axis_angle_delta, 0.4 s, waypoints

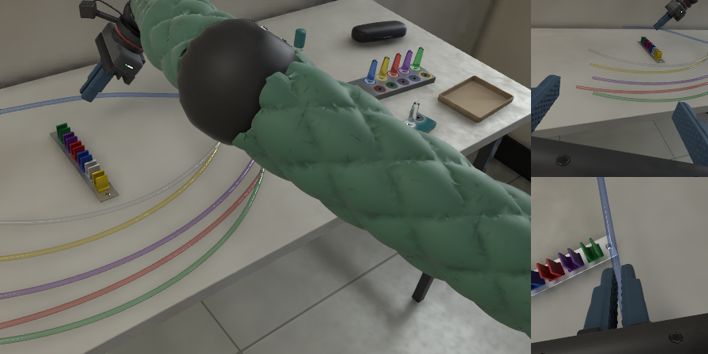R 972 -632 876, 50 36 -79, 63 -77 5, 6. L 710 -12 977, 60 -78 -19, -80 -58 -13, 110. Camera 471 119 1475, 15 -73 -67, -95 -28 10

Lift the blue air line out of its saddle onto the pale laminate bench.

right position: 1.9 -1.8 -4.3; rotation: -0.14 -0.04 -0.99 2.6; gripper: 0.4
left position: 0.0 0.0 0.0; rotation: -0.80 -0.57 -0.18 0.1
